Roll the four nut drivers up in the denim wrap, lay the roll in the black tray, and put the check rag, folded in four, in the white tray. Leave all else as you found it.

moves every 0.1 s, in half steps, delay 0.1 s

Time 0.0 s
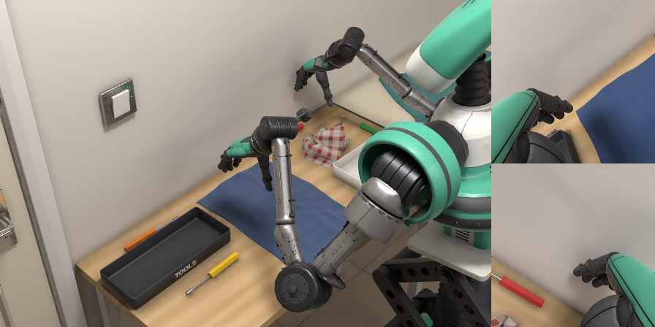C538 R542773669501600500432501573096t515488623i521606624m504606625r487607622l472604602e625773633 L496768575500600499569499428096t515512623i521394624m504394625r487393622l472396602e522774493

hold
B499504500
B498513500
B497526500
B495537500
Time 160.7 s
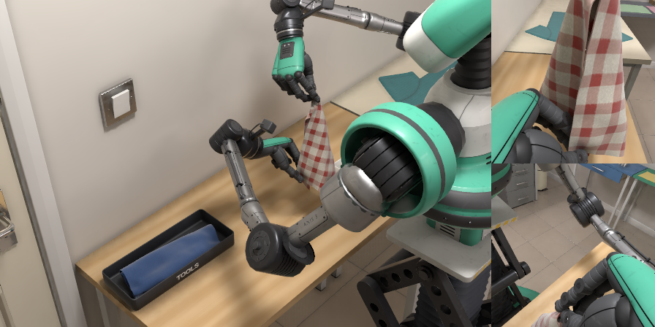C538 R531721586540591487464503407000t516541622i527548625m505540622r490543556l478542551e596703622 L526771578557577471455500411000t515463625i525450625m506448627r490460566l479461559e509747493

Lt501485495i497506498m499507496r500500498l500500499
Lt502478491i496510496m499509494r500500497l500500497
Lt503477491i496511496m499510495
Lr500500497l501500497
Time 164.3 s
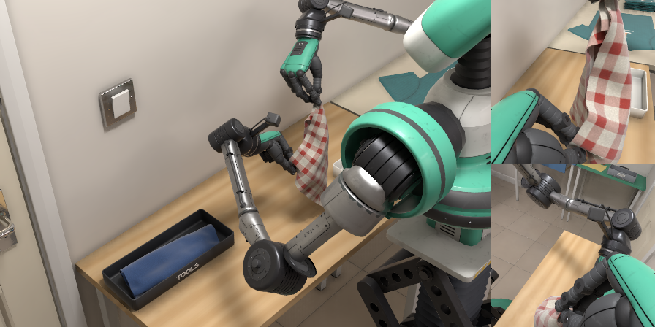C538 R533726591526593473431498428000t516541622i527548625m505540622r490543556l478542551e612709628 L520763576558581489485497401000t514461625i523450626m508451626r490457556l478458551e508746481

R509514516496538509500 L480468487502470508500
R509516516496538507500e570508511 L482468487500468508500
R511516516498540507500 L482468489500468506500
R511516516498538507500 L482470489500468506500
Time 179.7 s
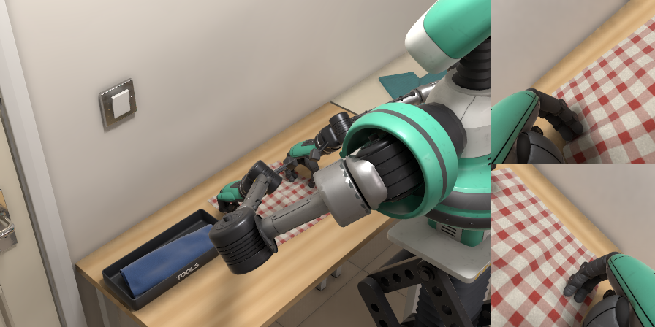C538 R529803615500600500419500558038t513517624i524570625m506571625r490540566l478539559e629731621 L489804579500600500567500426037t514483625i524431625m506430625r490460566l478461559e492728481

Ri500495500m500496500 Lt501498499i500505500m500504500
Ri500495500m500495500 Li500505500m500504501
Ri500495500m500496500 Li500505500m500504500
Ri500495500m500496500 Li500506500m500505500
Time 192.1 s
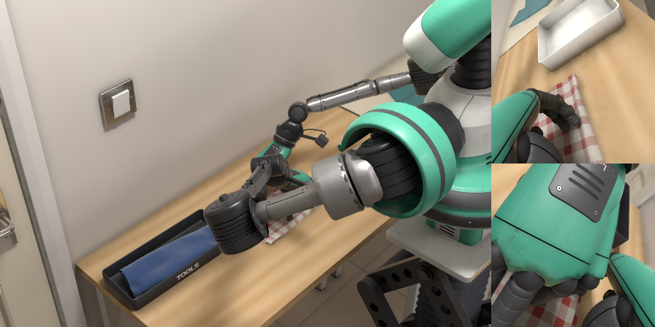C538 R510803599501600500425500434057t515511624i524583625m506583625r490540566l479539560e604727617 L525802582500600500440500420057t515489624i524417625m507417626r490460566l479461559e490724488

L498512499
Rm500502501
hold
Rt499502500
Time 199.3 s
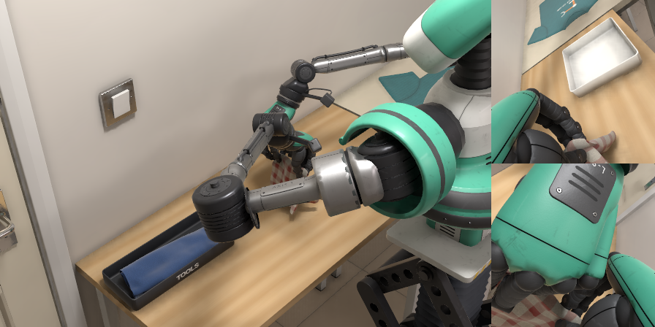C538 R512773599500600500425500434001t517528624i524545624m506544624r490543556l478542551e610714626 L527773583500600500440500420000t515462624i523447624m506448626r490457556l478458551e485713486

hold
hold
hold
hold
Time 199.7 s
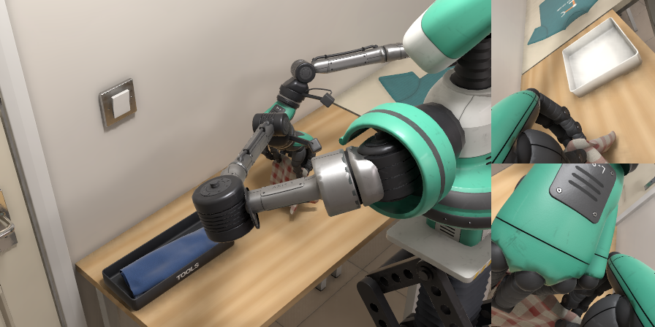C538 R512773599500600500425500434001t517528624i524545624m506544624r490543556l478542551e610714626 L527773583500600500440500420000t515462624i523447624m506448626r490457556l478458551e485713486

hold
hold
R520498505 L522498504
R542498509 L544498508
R567500514498498501500 L568498512
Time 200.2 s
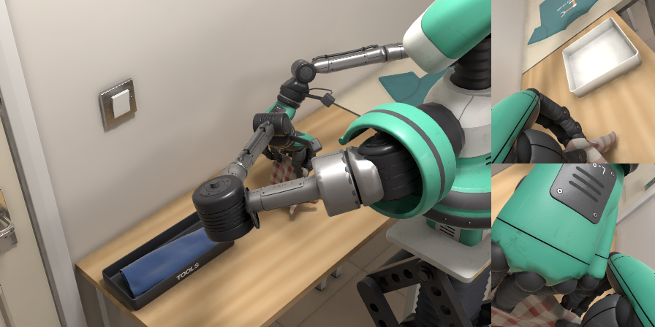C538 R513773600500600500425500434001t517528624i524545624m506544624r490543556l478542551e612713627 L528773583500600500440500420000t515462624i523447624m506448626r490457556l478458551e486713486

R582500516 L581498514500498500500
R588498516 L586498517
R586496517499498498500 L588498516500498500500
R586498517e579484508 L588498516
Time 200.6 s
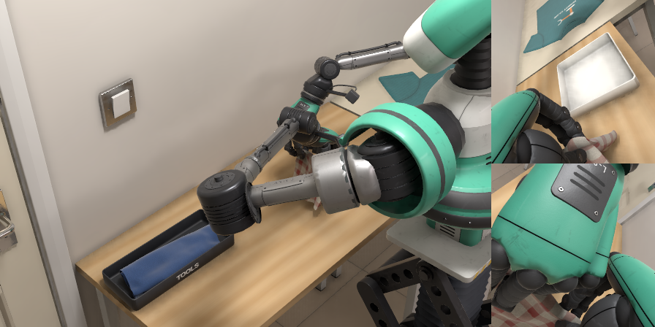C538 R528772603499600500425500434001t517528624i524545624m506544624r490543556l478542551e627713630 L543773586500600500441500419000t515462624i523447624m506448626r490457556l478458551e487716495

R586500517499498498500e580480504 L586500517500498500500
R584504524 L583502522
R577508530500498500500 L579506527
R569514536 L570512534
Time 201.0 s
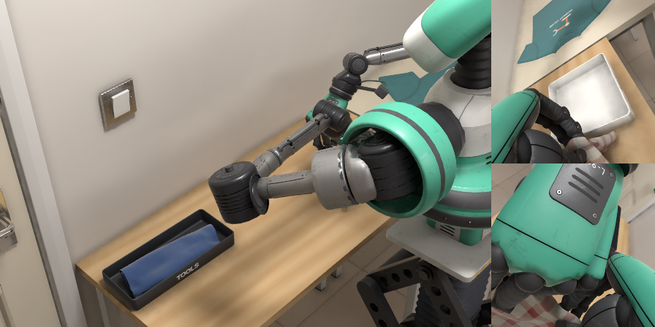C538 R546773607500600500426500433001t517528624i524545624m506544624r490543556l478542551e644710631 L561773590500600500442500419000t515462624i523447624m506448626r490457556l478458551e492721507

R560518541 L562518541e536516558
R555522545 L554522543
R549524548 L551524546
R547528547 L548530544502498499500
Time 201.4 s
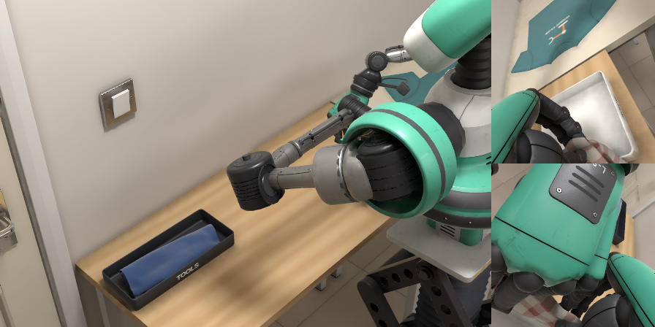C538 R559776615500600500426500432001t517528624i524545624m506544624r490543556l478542551e656708629 L574776598500600499442499419000t515462624i523447624m506448626r490457556l478458551e500725519

R544534544 L545534541
R543538540 L542538538
R540540538 L540540538
R536540538 L537542535
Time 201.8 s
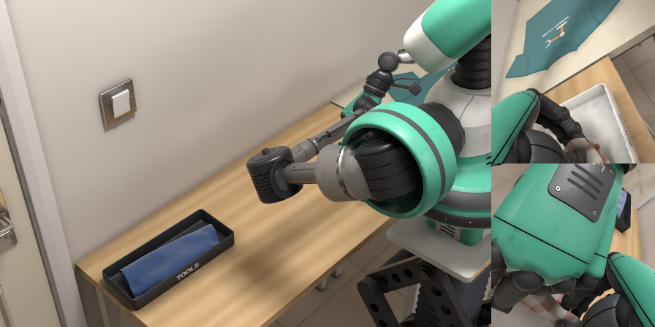C538 R569783623500600500426500432001t517528624i524545624m506544624r490543556l478542551e662708627 L584783607500600500442500418000t515462624i523447624m506448626r490457556l478458551e510729528

R532540532 L534540532
R532538530e502502499 L531540528
R529536529 L529538527
R524534524 L523536522e543526506
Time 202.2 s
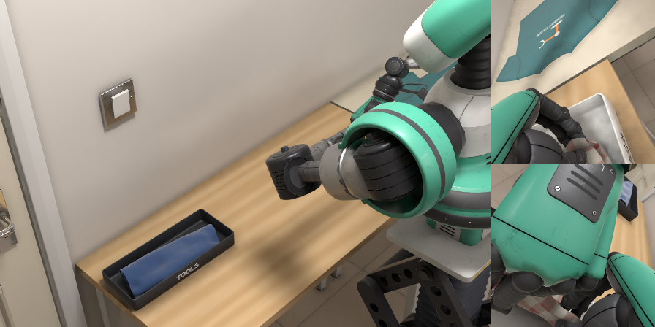C538 R576792630500600500426500432001t517528624i524545624m506544624r490543556l478542551e664709626 L592792614500600500442500418000t515462624i523447624m506448626r490457556l478458551e520732534

R520534517 L520534517e540524501
R515532515 L514532513e532516503
R512528511 L509530510
R506516507 L504520505
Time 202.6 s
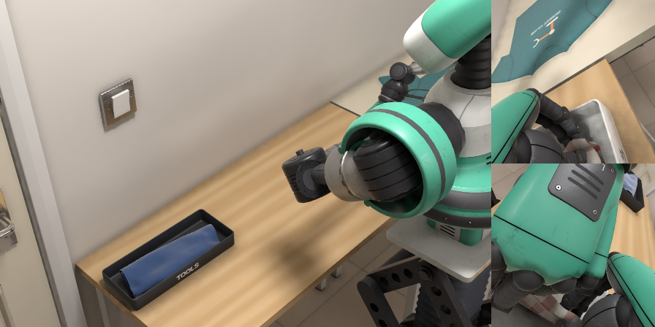C538 R581799635500600500426500432001t517528624i524545624m506544624r490543556l478542551e663711626 L596799618500600500442500418000t515462624i523447624m506448626r490457556l478458551e528736535

L501508502
hold
hold
Rt500523493i496494497m499494496r499500501 Lt503478491i499505498m499512494r499500501
Rt499512497i500505500m500507499r499499502l501499503 Lt502492496i500496500m500500497r499500503l500501501
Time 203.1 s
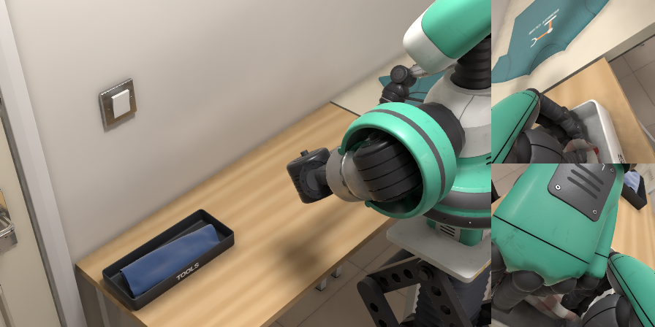C538 R581801635500600500426500432001t517528624i524545624m506544624r490543556l478542551e663711626 L597801619500600500442500418000t515462624i523447624m506448626r490457556l478458551e530736536

Rt498499500i501519502m500517501r500499505l501497505 Lt501509499i501486501m500486499r500502508l500501505
Rt498493501i501520502m500521502r500498505l500498504 Lt500515500i501483501m499485499r500501506l501502505
Rt498489501i500517500m500519501 Lt500518501i501486501m499482500
R499500498t499493501i499511500m500512501r500500502l500500502 Lt499510501i500494501m499490501r500500502l500500502
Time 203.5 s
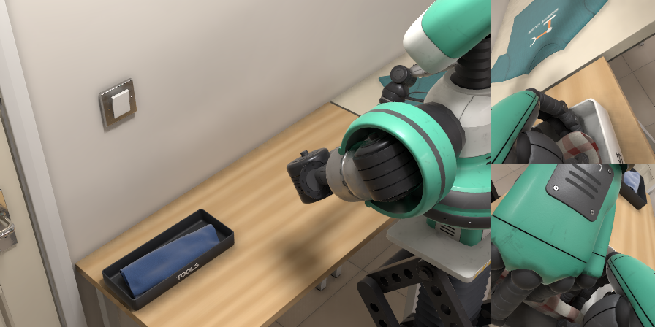C538 R581801636500600500426500432021t516527624i524564626m506563625r490541561l478539556e663712626 L597801619500600500442500418023t515472624i524432625m507435624r490459563l478460556e530737536

Rm500506500r500500502 Lm499494501r500500502l500500502
Ri500503500r500500502 Lm500498501
Rr500500502l501500502 Lt500499500r500500502l500500502
Rr500500502 Lr500501501
R502494501 L502494501
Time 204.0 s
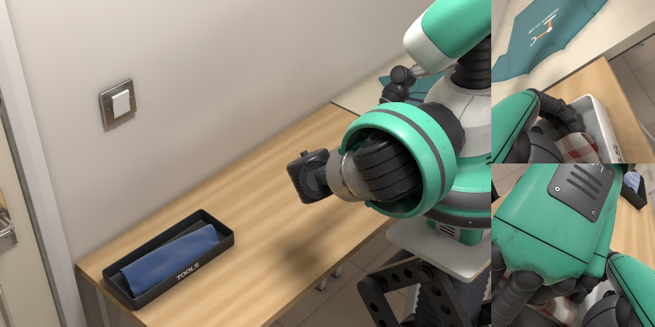C538 R581801635500600500427500432034t515522625i524571625m506571625r490541564l479539558e663712626 L597801619500600500442500418034t515478624i524429626m506428625r490459566l478460558e530737536

R504484505r500499501l500500501 L506484505l501501501
R506476507r500499501 L508472506m501500500
R508472506 L508468506
R506462505 L506458505m500501500
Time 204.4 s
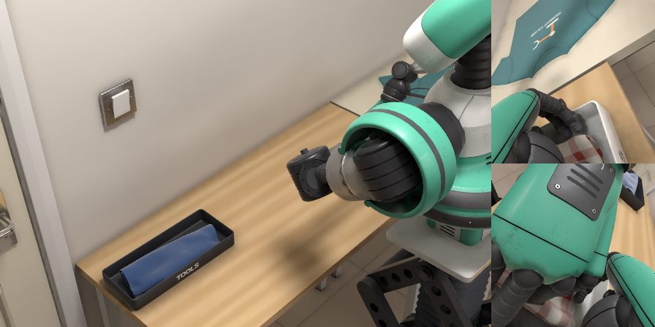C538 R582798636500600500427500432034t515522625i524571625m506571625r490540566l479539560e664710625 L598797620500600500442500418034t515477624i524429626m507428625r490460566l479461560e530736536

R503448503 L502444501
R506440505t500495500i500505500m500505500 L493436491t500506500i500494500m499495500
R516440512t500491500i500509500m500509500 L480438474t500510500i500491500m500491500
R531444522 L466446456
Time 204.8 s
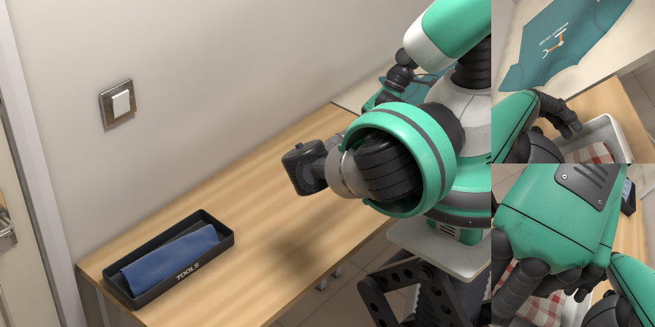C538 R584787638500600500427500432039t515520625i524574625m506574625r490540566l479539560e668706625 L597786620500600501442500418039t515480624i524426626m506426626r490460566l479461560e527733538

R550452536 L453456439t500505500e433490461
R560460543 L449466431e430490453
R558466544 L451470433
R548474536 L461474445
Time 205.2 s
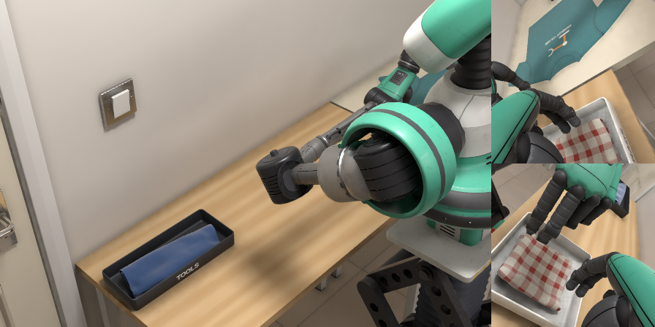C538 R594777645500600501427500432052t515513625i524580625m506580625r490540566l479539560e674700622 L588777607500600501443501418052t515487624i524420626m506419626r490460566l479461560e514731530

R534480525 L470482461
R519488515 L483490478
R508496506 L493496490
hold
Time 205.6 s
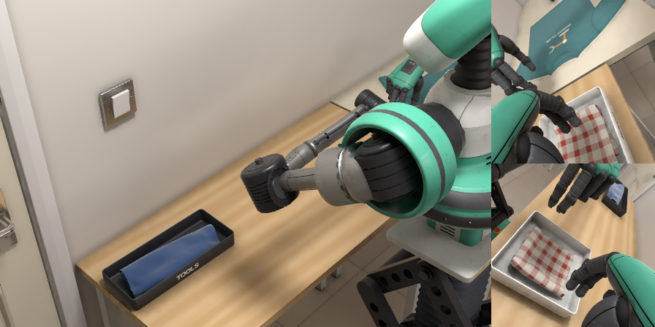C538 R601774650500600500427500432052t515513625i524580625m506580625r490540566l479539560e677698621 L583773600500600501442501418052t515487624i524420626m506419626r490460566l479461560e507730523

hold
hold
L500500500
hold
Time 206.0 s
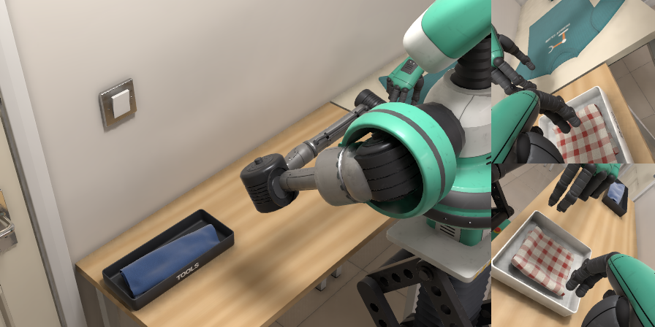C538 R601774650500600500427500432052t515513625i524580625m506580625r490540566l479539560e677698621 L583773600500600500442500418052t515487624i524420626m506419626r490460566l479461560e506730522

hold
hold
hold
hold
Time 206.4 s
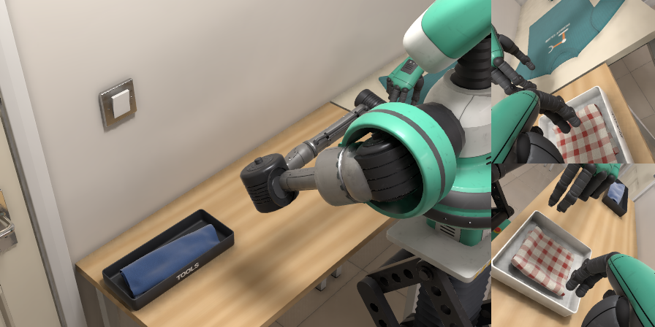C538 R601774650500600500427500432052t515513625i524580625m506580625r490540566l479539560e677698621 L583773600500600500442500418052t515487624i524420626m506419626r490460566l479461560e506730523

done
